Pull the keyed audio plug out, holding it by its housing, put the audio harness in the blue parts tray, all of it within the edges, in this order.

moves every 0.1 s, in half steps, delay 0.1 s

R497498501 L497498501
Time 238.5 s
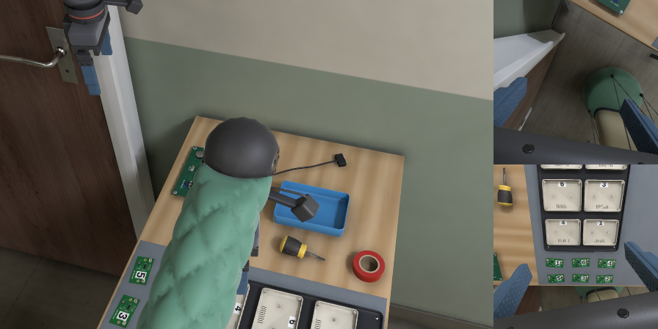C549 R498672355500600500497500400110e450641241 L430672458500600500497500400110e441533366

Le501496509
Le493474527
Le490460541
Le490466539
R497496501
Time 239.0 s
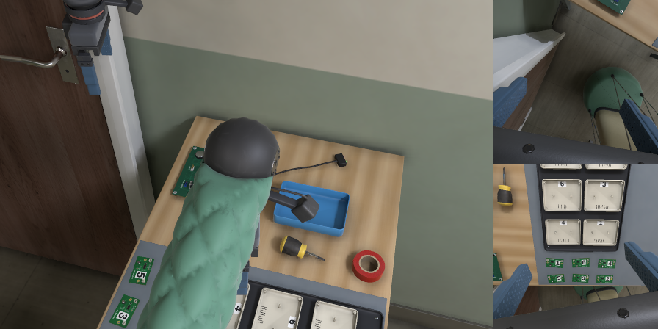C549 R498672355500600500497500400110e450641241 L430672458500600500497500400110e439526372

hold
hold
hold
hold
hold
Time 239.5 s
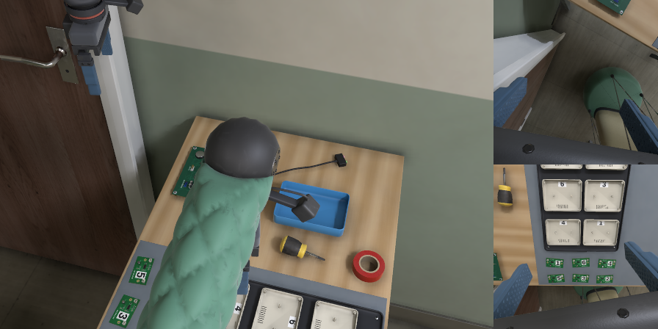C549 R498672355500600500497500400110e450641241 L430672458500600500497500400110e438523375

L496498500 B500500495
B500500481
B500500464
B500500452
B500500447
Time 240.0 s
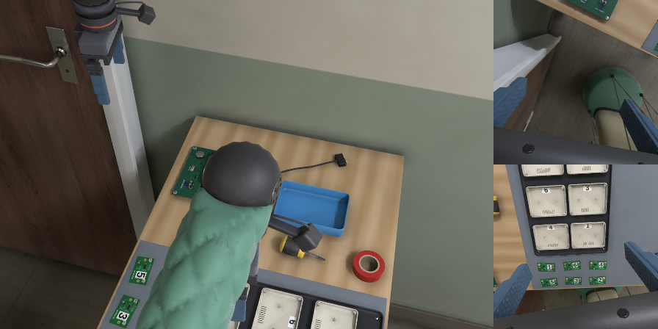C549 R498672342500600500489500401110e443641233 L438673449500600500489500401110e439523367

B500500450
R496496501 B500500463
B500500480
hold
hold
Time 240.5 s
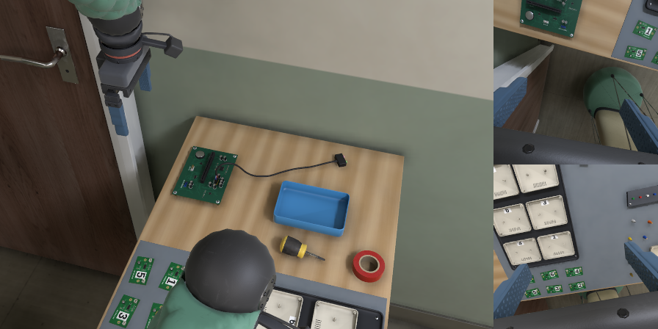C549 R495672316500600501476501403110e425641215 L450672431500600500476500403110e441523349

hold
hold
hold
hold
hold
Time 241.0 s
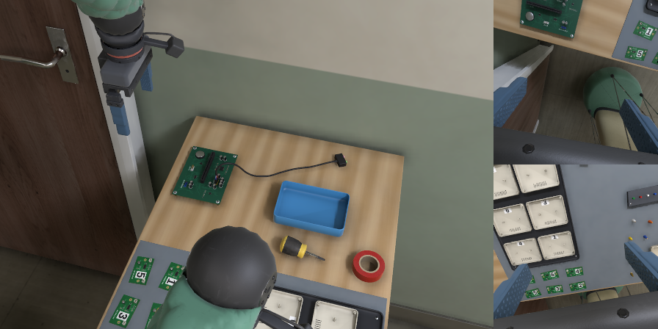C549 R495672316500600500476500403110e424641215 L450672431500600500476500403110e441523348

hold
hold
L504508503500500500460
L513520506500500500460
L526540511500500500460
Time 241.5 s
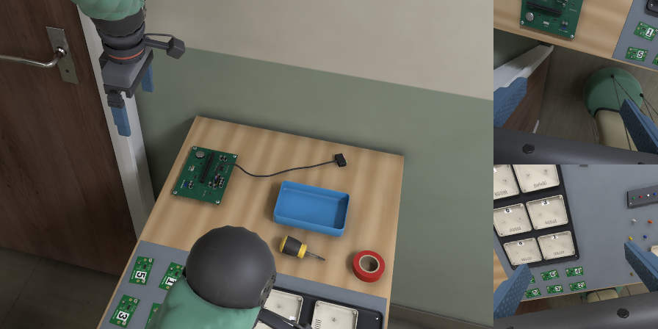C549 R495672317500600500476500403110e424641215 L451674432500600500476500403110e441524349

L540558515500502500460
L547572519500502500477e558566529
L553578520
L555584520500502498500
L555582520
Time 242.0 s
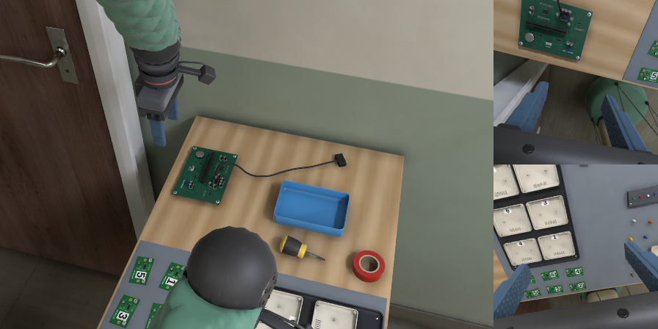C549 R495672317500600500476500403110e424641215 L463692436499600500475500403063e454537356

L555582520500502498500e551584532
L553578520e545596512
L548570517e535612486
L541560511500502498500e526594488
L529540507e518560501
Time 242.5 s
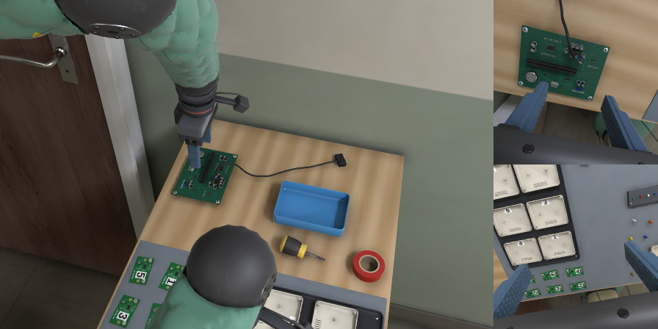C549 R495672317500600500476500403110e424641215 L478714441499600500474500403063e466560360

L515520507
hold
L500498500
hold
hold
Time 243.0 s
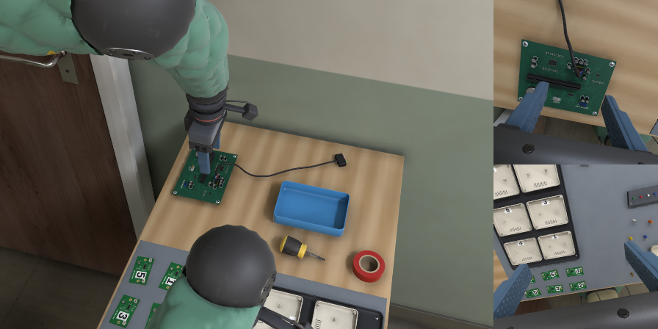C549 R495672317500600500476500403110e424641215 L482718442500600500473500404063e469567361

hold
hold
L496496499
L494494499
hold
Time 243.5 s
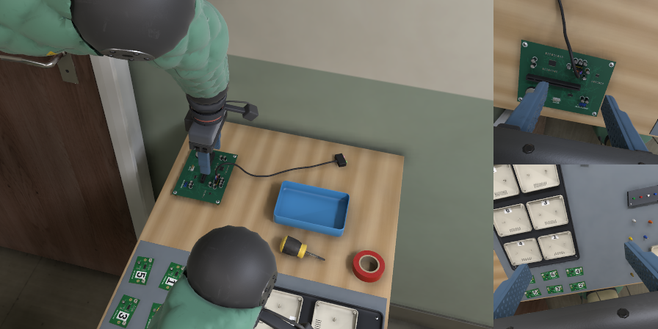C549 R495672317500600500476500403110e424641215 L482718442500600500473500404063e469567361

hold
hold
L505510497500500500460e502542476
L513524494e503570462
L511534494e505570472
L507538495e509554497
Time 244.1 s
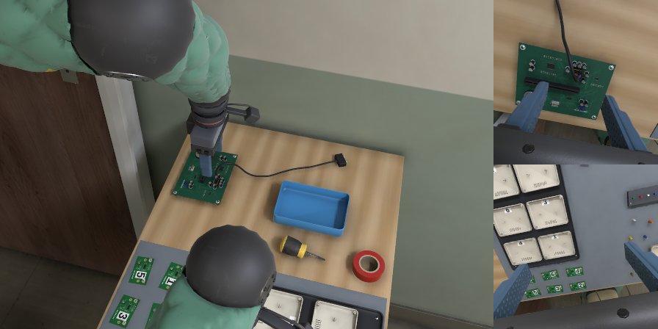C549 R495672317500600500476500403110e424641215 L483721441500600500473500404055e469573357

L502538498
L498536502
L498528500
L498520500
L498512500
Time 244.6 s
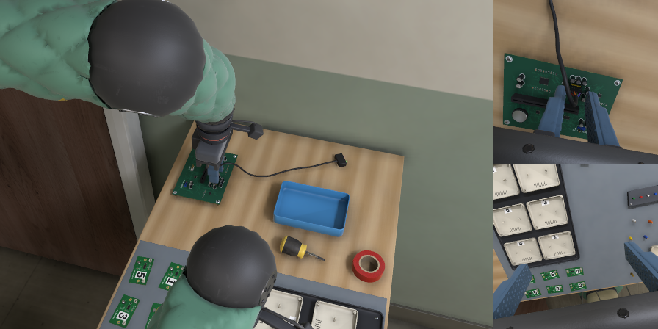C549 R495672317500600500476500403110e424641215 L485731441500600500473500404023e470582357

L498508500
hold
hold
hold
L496496499500500500476
hold
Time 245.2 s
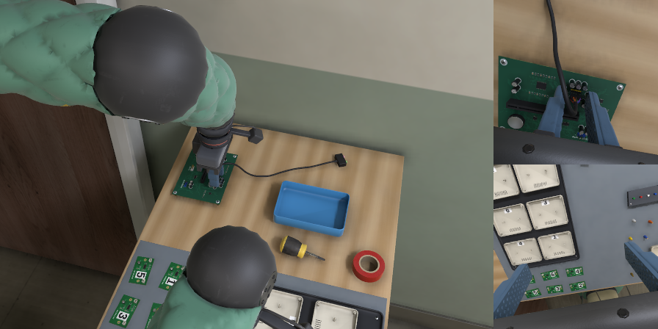C549 R495672317500600500476500403110e424641215 L485734441500600500473500404023e471585358

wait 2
L498498500
hold
L498496500
L498494500
L498488500
L498480500
L500468500
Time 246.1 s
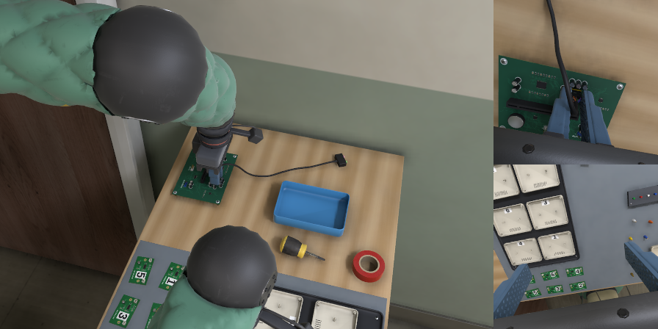C549 R495672317500600500476500403110e424641215 L484734441500600500473500404012e471584357

L504452501e495474495
L518444503e494470497
L537436507e493472495
L559428511e492474497
L569424514
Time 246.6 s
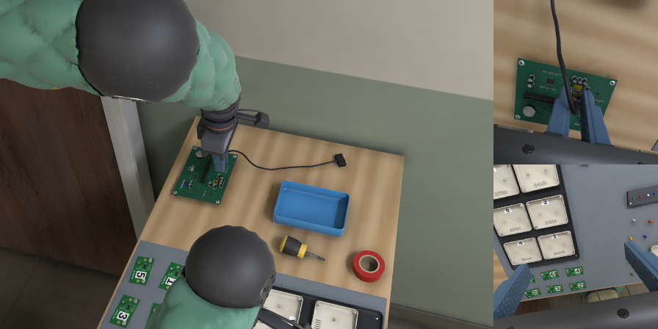C549 R495672317500600500476500403110e424640215 L489722442500600500473500404012e469575356

L571424515
L572420515
L576422516e501488508
L578426516e504496513
L584430517e507506516
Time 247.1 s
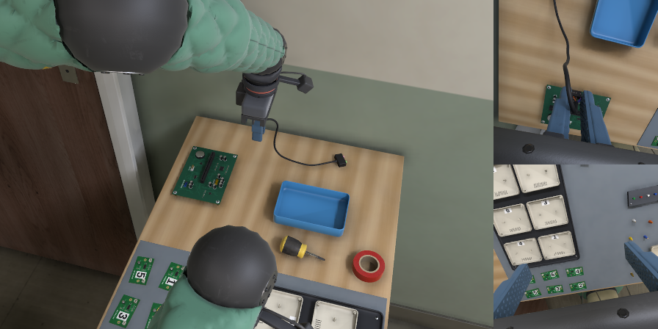C549 R495672317500600500476500403110e424641215 L509702446500600500473500404012e467567357

L588434518
L592434519
L590438518
L586436518e517516540
L576438516
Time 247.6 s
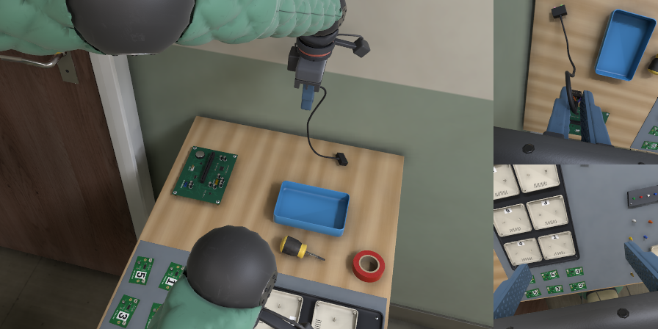C549 R495672317500600500476500403110e424641215 L534684451499600500473500404012e468566361

L557446512
L535456506
L518468503
L506482499
hold
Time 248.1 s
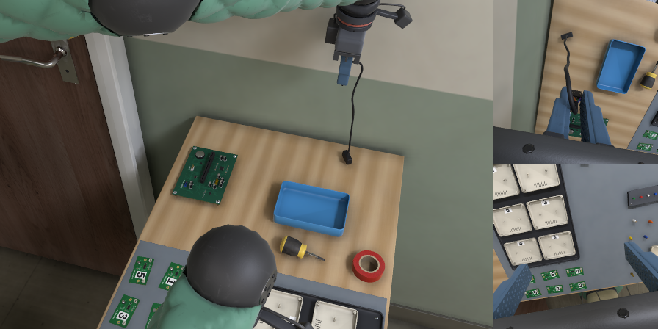C549 R495672317500600500476500403110e424641215 L548672454500600500473500404012e470565367

hold
L498496500
hold
hold
hold
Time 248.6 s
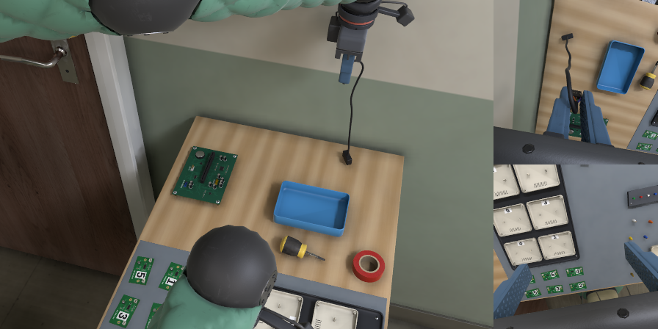C549 R495672317500600500476500403110e424641215 L549672454500600500473500404012e470565367

hold
L496494497
L496494497
L496494497
hold
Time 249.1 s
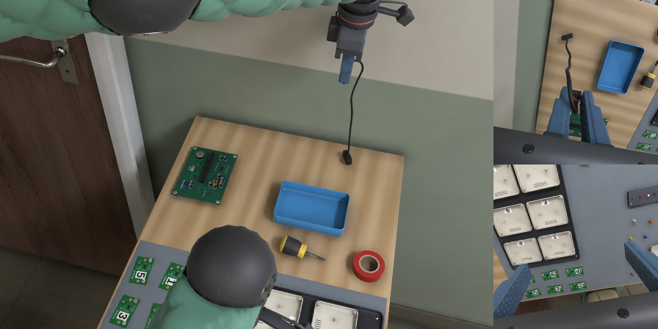C549 R495672317500600500476500403110e424641215 L549672453500600500473500404012e470565367

hold
L495484493
L493470484
L489452470e493488484
L486442455
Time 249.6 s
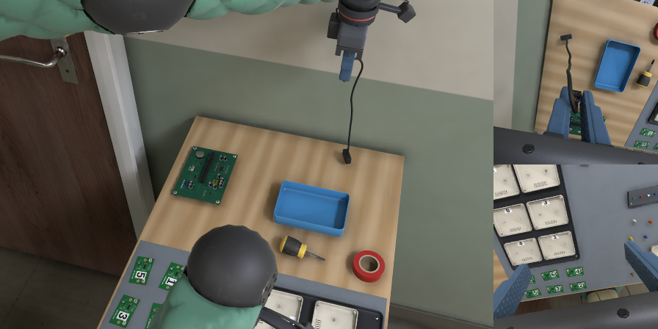C549 R495672317500600500476500403110e424641215 L548667450500600500473500404012e468561364

L486446445
L484466442
L486484443e490506468
L486494443
L486496445
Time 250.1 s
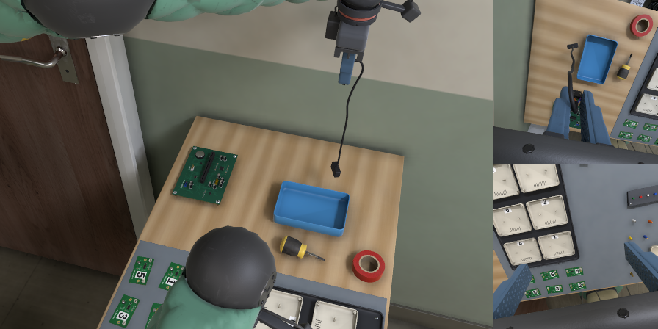C549 R495672317500600500476500403110e424641215 L545659437500600500473500404012e462556354

L484498444
L484506444
L485516450e496520477
L489532461
L491544480498500500500
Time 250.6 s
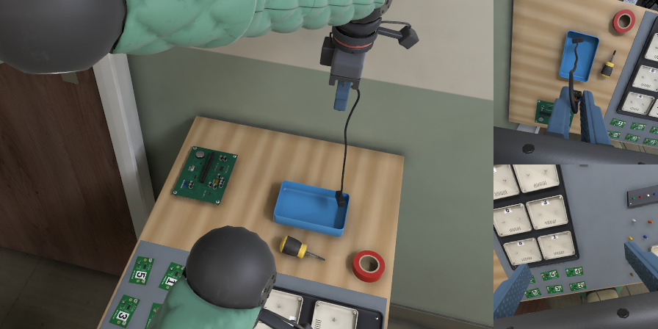C549 R495672317500600500476500403110e424641215 L541662422500600500473500404012e456556342

L484554499
L474554518
L458552529e520530516
L447548533e517524517
L439548534e518528515
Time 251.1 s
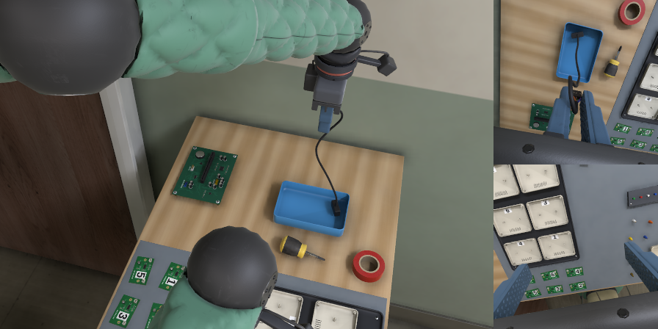C549 R495672317500600500476500403110e424641215 L535677425500600499473499404012e458561342

L439550526e516532511
L445550512e511530504
L450556497e509536496
L463558477e506542487
L478558464e504546480
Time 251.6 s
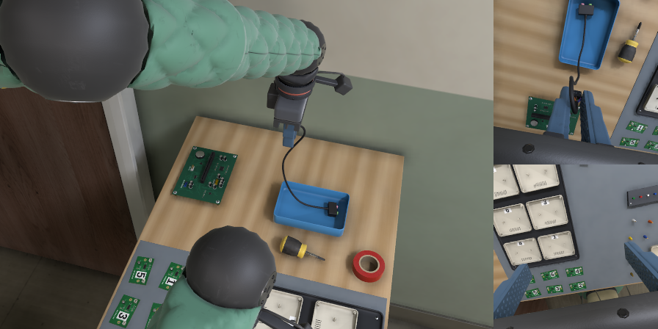C549 R495672317500600500476500403110e424641215 L520692428500600499473499404012e460564343

L503556458e507554485
L528552458e510558492
L541552463e514560501
L550550470
L557550478
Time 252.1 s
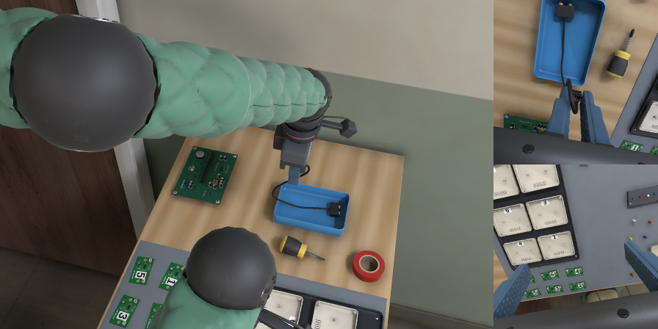C549 R495672317500600500476500403110e424641215 L526707417499600500473500404012e461574339

L557550488
L555554502
L546554514e530574546
L534548524e528562550
L522538526e523556543
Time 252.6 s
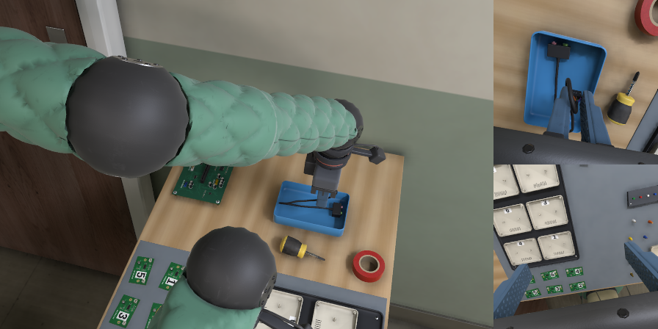C549 R495672317500600500476500403110e424641215 L540723417499600500473499404012e466590345

L509520518e513542527
Le507526516
L498496500
hold
hold
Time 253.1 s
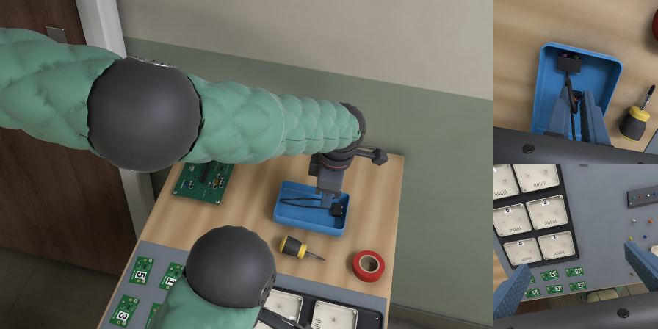C549 R495672317500600500476500403110e424641215 L543727420500600499473499404012e469594350

hold
L500498502
L500500502
hold
hold
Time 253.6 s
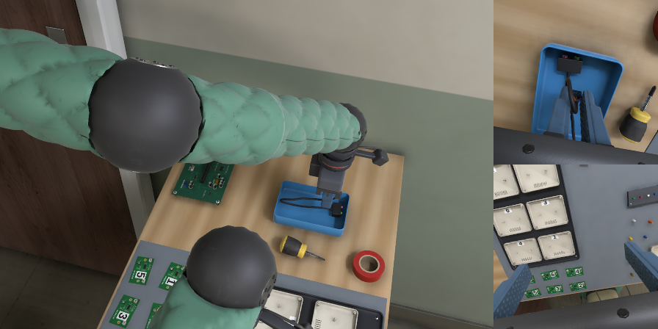C549 R495672317500600500476500403110e424641215 L543727420500600499473499404012e469595351

hold
L482512509
L471528517
L473530515
L482524511
L491512504
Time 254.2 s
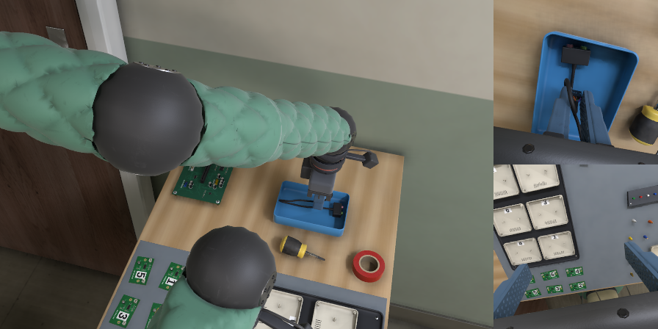C549 R495672317500600500476500403110e424641215 L539732422500600499473499404012e469597351

L496502501
hold
hold
hold
hold
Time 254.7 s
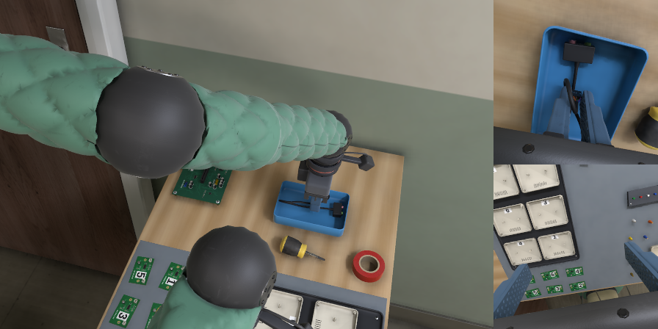C549 R495672317500600500476500403110e424641215 L538734423500600499473499404012e470598352

L498496502
hold
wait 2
L498496500500500500524
hold
hold
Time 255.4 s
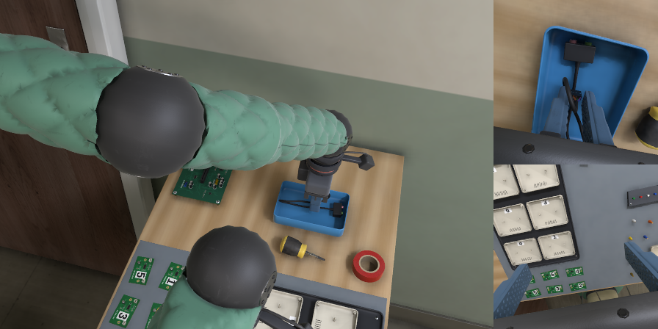C549 R495672317500600500476500403110e424641215 L538734423500600499473499404027e470598352

hold
L498490500
L496478499
Re503502507 L496462499e500492502
L498448500e500480502
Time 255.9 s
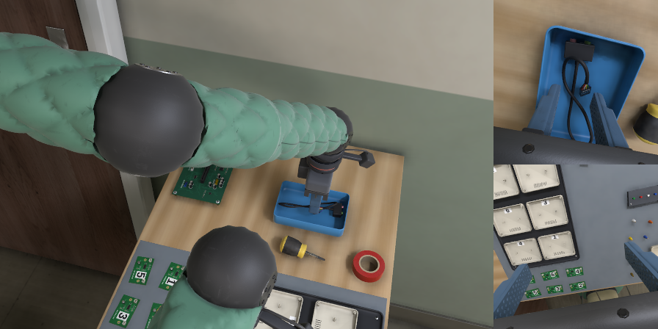C549 R495672317500600500476500403110e424641215 L538732423500600499473499404036e469597351

L494434501
L483430503
L472426507500500500540
L455436510500500500540e492464490
L451446512500500500540
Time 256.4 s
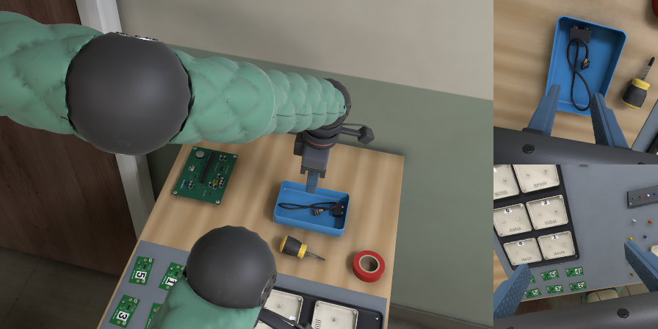C549 R495672317500600500476500403110e424641215 L532713425500600500473500404058e466581347

L457462511500500500532
L468478508
hold
hold
hold
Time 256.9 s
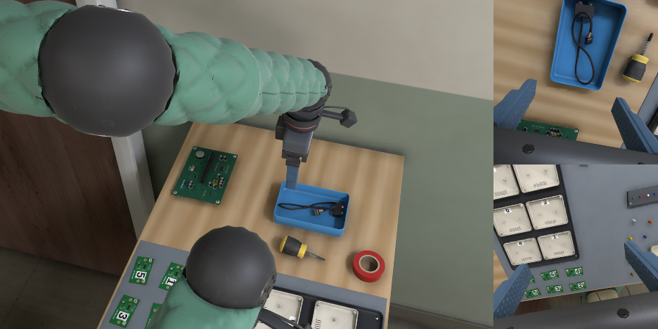C549 R495672317500600500476500403110e424641215 L526708426500600500473500404090e464576345

hold
hold
hold
hold
hold
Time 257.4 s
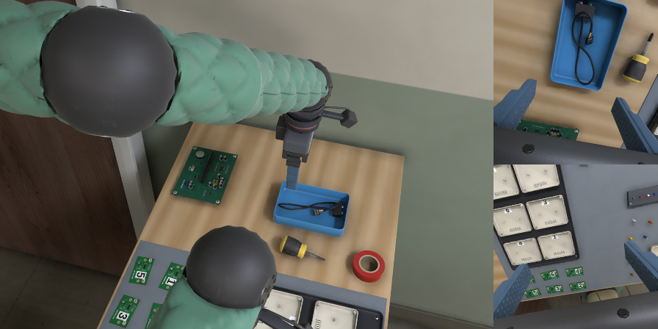C549 R495672317500600500476500403110e424640215 L526708426500600500473500404090e464576345

hold
hold
hold
hold
hold
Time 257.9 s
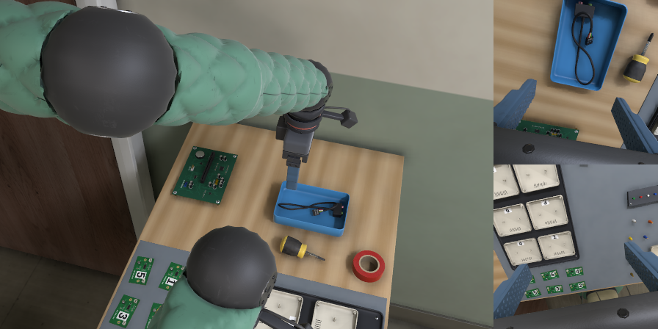C549 R495672317500600500476500403110e424641215 L526708426500600500473500404090e464576345

done
